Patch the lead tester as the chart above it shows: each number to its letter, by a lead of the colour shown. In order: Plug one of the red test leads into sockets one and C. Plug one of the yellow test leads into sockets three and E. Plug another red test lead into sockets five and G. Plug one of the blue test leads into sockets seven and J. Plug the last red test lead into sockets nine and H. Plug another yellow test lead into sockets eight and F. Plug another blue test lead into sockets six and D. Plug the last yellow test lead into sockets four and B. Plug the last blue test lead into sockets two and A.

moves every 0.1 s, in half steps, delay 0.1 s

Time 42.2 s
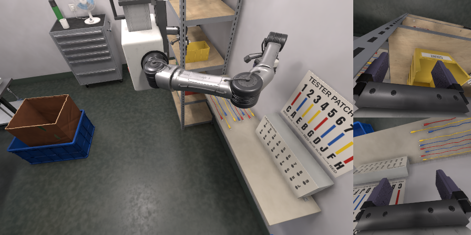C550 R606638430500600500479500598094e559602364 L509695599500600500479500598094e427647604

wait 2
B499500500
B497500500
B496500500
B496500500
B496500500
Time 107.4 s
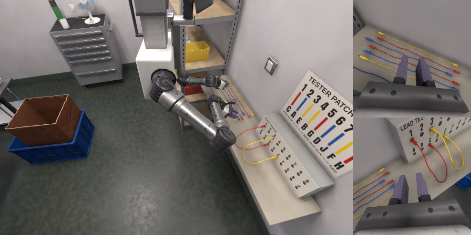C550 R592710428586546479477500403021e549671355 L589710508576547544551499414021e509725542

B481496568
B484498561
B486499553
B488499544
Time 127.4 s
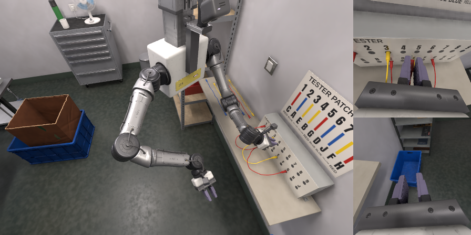C550 R535710300543547423413500451021e443649334 L630707368588547504504500400011e583705448

L530548466498472500500
L528542481500484502500
L522530495
L512518503
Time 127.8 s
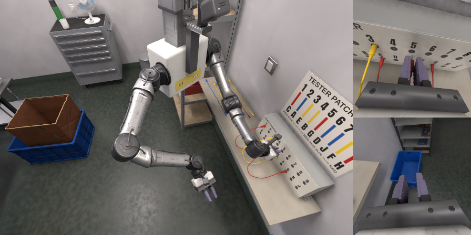C550 R535710300543546423413500451021e443649334 L636716362587547518520500402011e581694435

hold
hold
hold
hold
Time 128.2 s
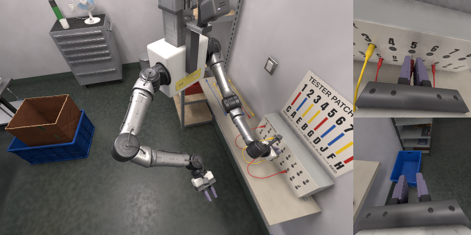C550 R535710300543547423413500451021e443649334 L637717363586547518520500402011e581693435

hold
L506500503
L515500504500498498500
L519500504
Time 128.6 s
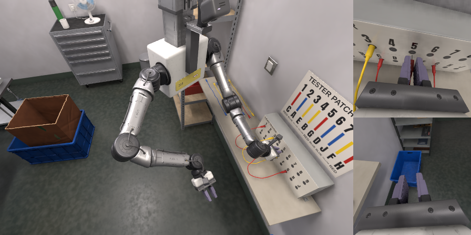C550 R535710300543547423413500451021e443649334 L638717363586547518520500402011e582694435

L517500504
L519500506
L523498507
L529498509
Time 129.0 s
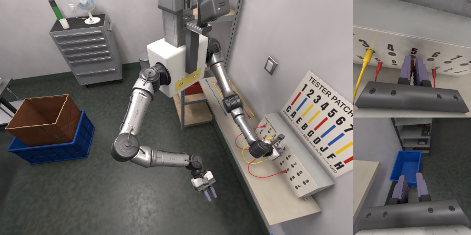C550 R535710300543547423413500451021e443649334 L641717364586547518521500402011e583693435

L531496510
hold
hold
L513498505
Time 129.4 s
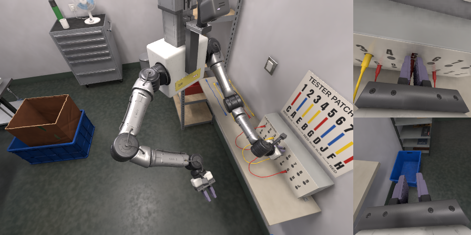C550 R534710300543547423413500451021e443649334 L643717364586548518520500402011e585693436

L506498501
L504498502
hold
hold
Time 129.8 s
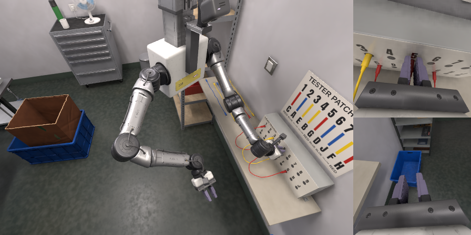C550 R535710300543547423413500451021e443649334 L643717364586547518521500402011e584692435

L502500500500500500500
hold
hold
hold
L500500500
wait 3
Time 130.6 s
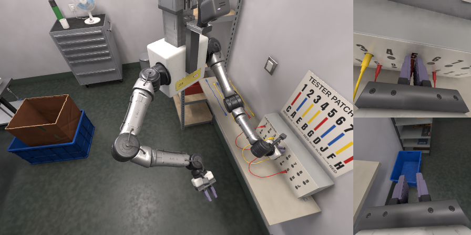C550 R535710300543547423413500451021e443649334 L643717364586547518521500402011e584692435

L500500500500500500510
hold
hold
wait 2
R503500508 L494494499
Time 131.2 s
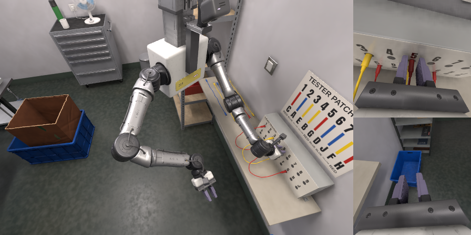C550 R535710300543547423413500451021e443649334 L643717364586547518521500402021e584692435

R508500521 L484484498
R515500543 L466472502500502498500
R521500564 L447462510500506498500
R527500575 L446470534500512500500
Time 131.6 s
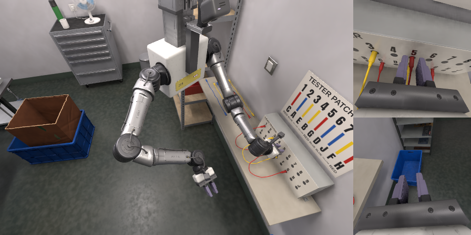C550 R538710307543547423413500451021e445650334 L638713364587547517519499402021e583694436

R529500579 L457486563502516500500
R529500579 L469498580502520500500
R529500579e550514498 L471500580502522500500
R529500577e554516500 L469502576500524500500
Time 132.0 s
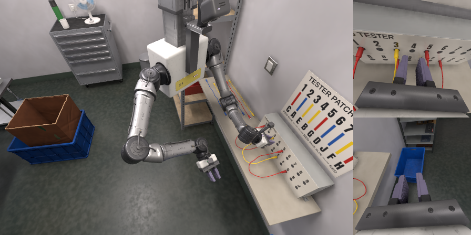C550 R544710324543547423413500451021e453654333 L628709378588547505506500400021e583708451

R529500575e559520503 L468502574500526500500
R529500577 L467502576502526500500
R529500577 L465500579502526498500
R527500573 L463500579500524498500
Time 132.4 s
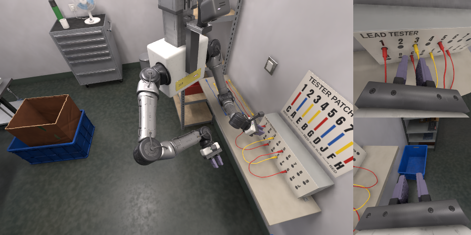C550 R550709341543547423413500451021e465658334 L620709394587547488486500401021e584718472

R524502572 L463502583500520500500
R521500558 L470502572500514500500
R515500539 L478500555500510500500
R508500517 L489500529
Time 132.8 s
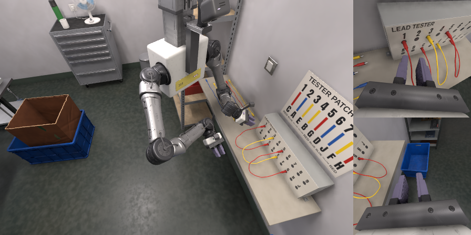C550 R555709355543547423413500451021e477664336 L613709410585546476473500404021e585723493

L495502511
R500498500
L500500500
hold
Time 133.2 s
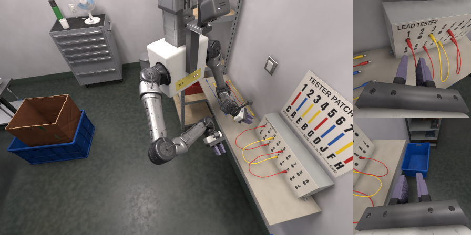C550 R555709356543547423413500451021e479665337 L612710413585547475471500404021e585723498

hold
B500500501
B499498506
B497495514
B495492523
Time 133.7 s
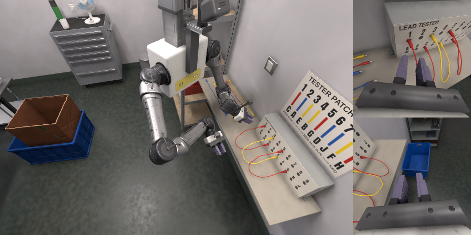C550 R556709357544547423413500450021e480665337 L612709414585547476473500404021e584723498

B493489532
B491485541
B489482549
B486480555
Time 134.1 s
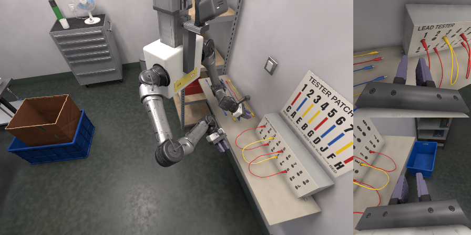C550 R562709363552547428419500441021e487665335 L611709425587547485483500401021e576723505

B484478562
B481477568
B478476573
B475475576
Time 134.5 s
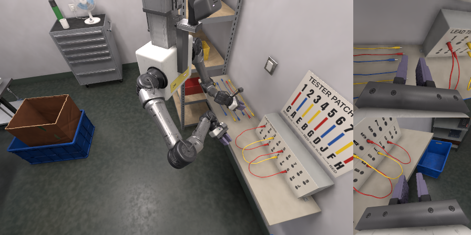C550 R569709375565547440432500427021e501665334 L606709446588547502502500400021e557723517

B472476579
B471477580
B469478581
B468481580
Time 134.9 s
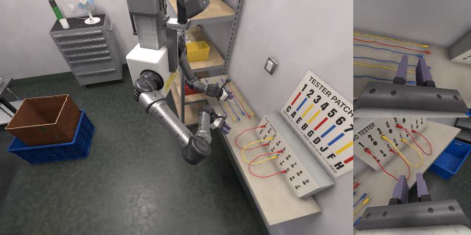C550 R573709396577547457452500413021e517665338 L591709474585547523526500404021e527723530

B468484578
B468486576
B469488572
R500500498 B472491567
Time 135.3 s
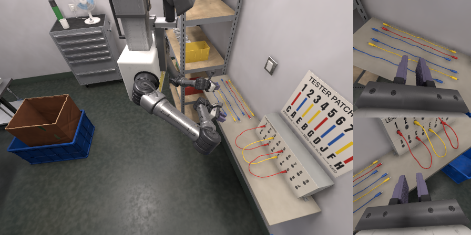C550 R570709420585547477473500404021e529665351 L570709500577547543548500412021e494723539

B474494561
B477496555
B480497548
B484498540
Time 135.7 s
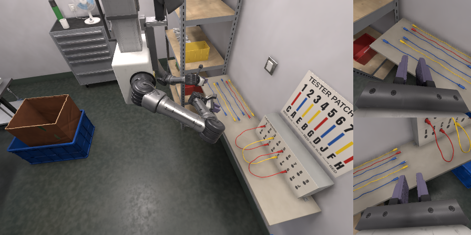C550 R564709440588547493491500400021e537665365 L549709519568547556563500423021e467723543

B487499531
B491500522
B495500513
hold
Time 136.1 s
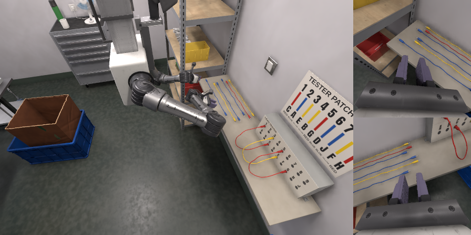C550 R560709450588547500500500400021e540665374 L538710527563547562570500428021e452723544

hold
hold
hold
hold
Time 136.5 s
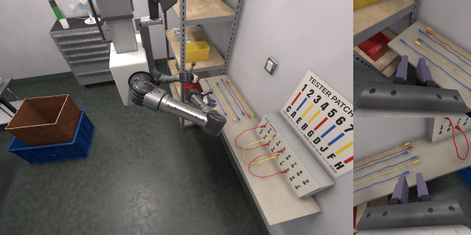C550 R560709451588547500500500400021e540665375 L538709527563547562570500429021e451723544

hold
R513506507500504500505 L514506513500496500500
R528514513500510500500 L528514529500488500500
R544522519500520500500 L542522553500478500500
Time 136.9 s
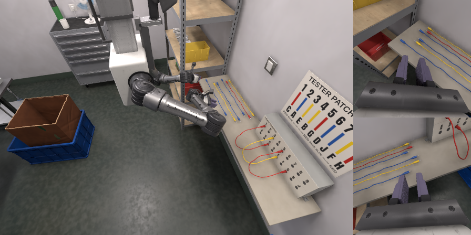C550 R562710451588547498498500400021e541665375 L540711529561547564572500431021e452723544

R558530517500530500500 L550528571500468500500
R560534513500538500500 L547532577500458500500
R555534508500544500500 L541532578500452500500
R547534507500546500500 L533534575500448500500
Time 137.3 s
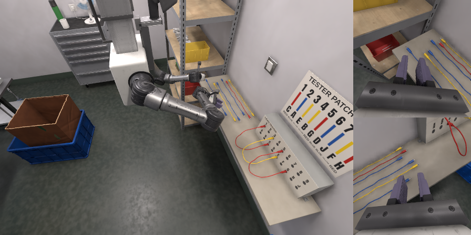C550 R574717455586547477474500403026e541670386 L550717544542547578588500452021e459721543

R543534507500548500500 L528534569500446500500
R537534510500548500500 L525532562500446500500e564480462
R532534512500548500500 L527532555500448500500e567476450
R528538519500544500500 L529538545498452500500e573468455
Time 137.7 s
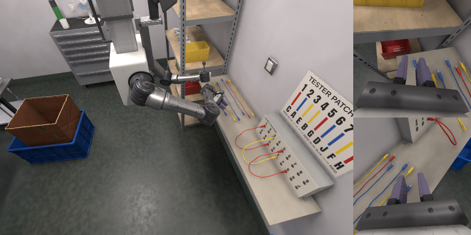C550 R584724456572547448442500419026e539677401 L556724559508546588600500491021e472717537

R527546523500538500500 L532544537498458500500
R519554522500528500500 L528552529500466500500
R512560517502518500500 L520558518500478500500
R505550507502510500500 L509552505500488500500
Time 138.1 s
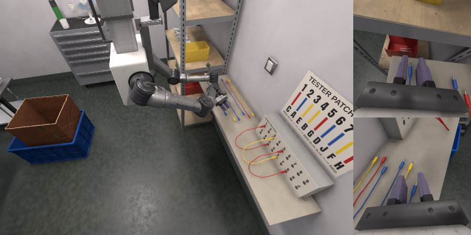C550 R589735461556547431423500437026e534683420 L563735567483547587598500520021e488709529

R500532502 L504536500
R500514500 L502518500
R500506502500498500500
hold
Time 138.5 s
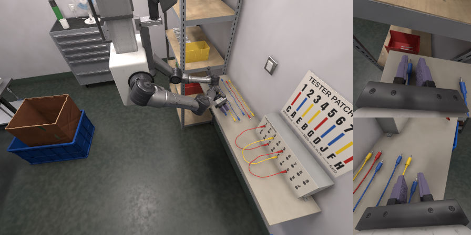C550 R589741461554547430421500439026e530686427 L564741568480546586597500523021e493705528

hold
R504510502 L500510500
R506520503 L500520498498498498500
R504524504 L500524500
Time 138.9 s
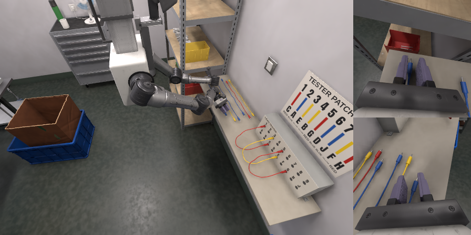C550 R590743462554547430421500439026e530686428 L564743568480547586597500523021e493705527

R500522502 L500524500
R500518500 L500520500
R500512500 L500512500
R500506500500500500500 L500506500
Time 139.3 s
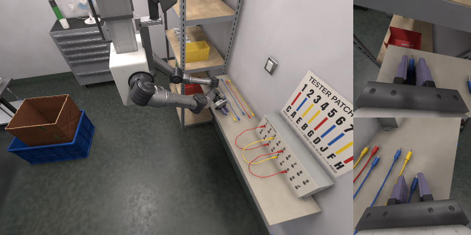C550 R590747462554547430421500439026e527688432 L563747567479547586597500524021e494704527

R500504500 L500504500500500500500
R500504500
hold
L500504500500500500479
hold
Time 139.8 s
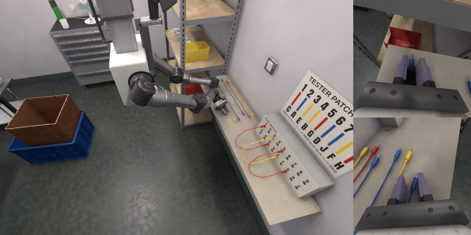C550 R590747462554546430421500439026e527688433 L564747567479547586597500524021e495704526

hold
hold
hold
hold
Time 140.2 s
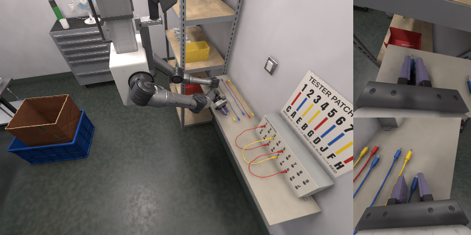C550 R590747462554546430421500439026e527688433 L564747567479547586597500524011e495703526

R500504500500500500474
hold
hold
hold
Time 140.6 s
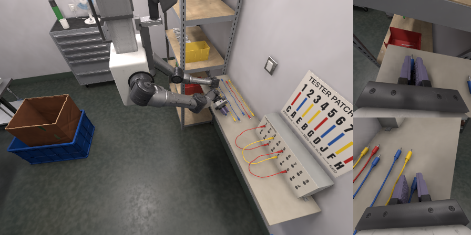C550 R590747462554546430421500439016e527688433 L564747567479547586597500524010e495703526

hold
hold
R500502498 L498502502
R496492498 L496492500
R494478497 L492476499
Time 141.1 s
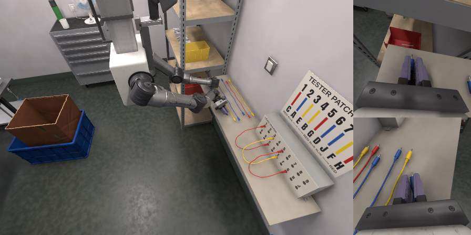C550 R590747462554546430421500439011e527688433 L564747567479547586597500524010e495703526

R493454495500496500500 L492450497500506500500
R493432495500488500500e541470439 L493428491500514500500
R488422485500482500500 L487420473500522500500
R483422472500476500500 L481424454502528500500e445540492
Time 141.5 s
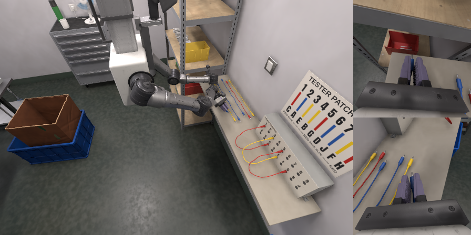C550 R588736462559547434425500434011e532685424 L562735566486548587599500517010e488709528

R477438460498472500500 L476442434502534500500e442542468
R474454453498468500500 L477460420502536500500e442542448
R472468451500466500500 L478470412502540502500e442536452
R472474451500464500500 L481474406502542502500e446530468
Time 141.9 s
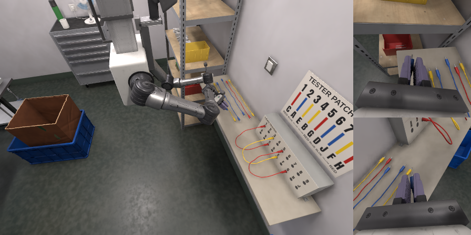C550 R583723453572547449442500419011e539678402 L557723551509548588600499491010e476718523

R471476455498464500500 L483474401502542500500e451524479
R467476458498464500500 L480476396500542500500
R463474458500464500500 L477476392500542500500
R459476456500464500500 L475478388500540500500
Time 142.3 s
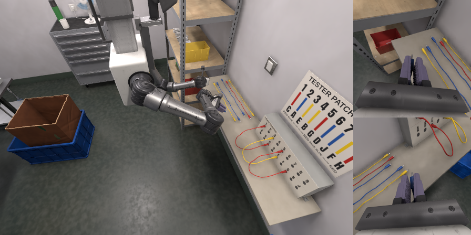C550 R576718443583547470466500406011e540671382 L553717529536547581591500459010e465723517

R457476455500466500500 L471478389500538500500
R454478453500470500500 L465478391500534500500
R452478451500474500500 L462478396500530500500
R452478451500478500500 L461480404500524500500
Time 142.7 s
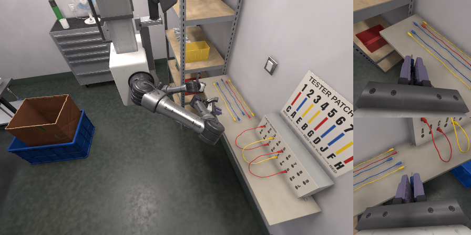C550 R566712433588547491490500400011e536664363 L545712504557547568577500436010e457726512

R465484460500486500500 L468484429500516500500
R479490474500492500500 L479490458500508500500
R491496491 L490496485500504500500
L498498496
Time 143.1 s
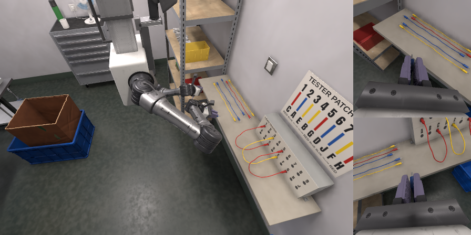C550 R559709426588547500500500400011e530660350 L539709491564547561569500428010e453727506

hold
hold
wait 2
B505500495
B514500487
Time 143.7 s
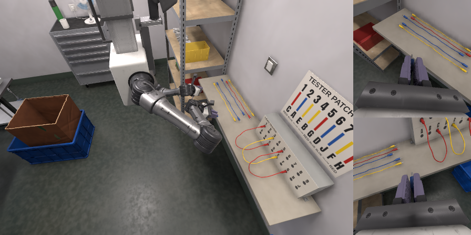C550 R559709426588547500500500400011e530660350 L539709491564547561569500428010e452727506

B524500478
B533500470
B542502463
B549504456
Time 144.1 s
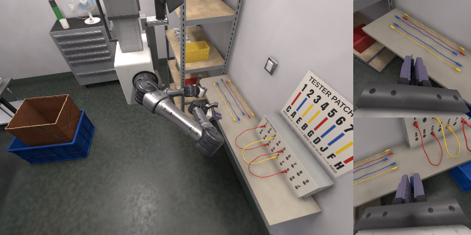C550 R566709420588547495494500400011e532660346 L550709486567547557565500424010e465727506

B556505450
B561507445
B564510442
B565514441
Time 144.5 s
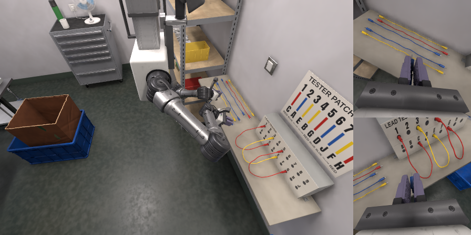C550 R582709407587547482479500402011e538660339 L576709475575547546553500415010e495727508

B565518440
B563520441
B559521444
B554522448
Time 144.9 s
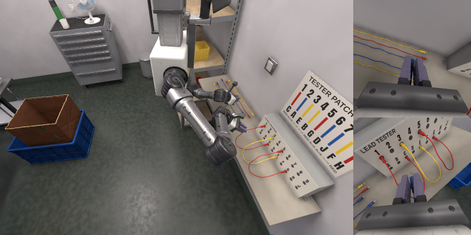C550 R599709394582547466462500408011e543660334 L606709461582547532536500407010e531727508

B547522452
B540520458
B533518466
B525515474
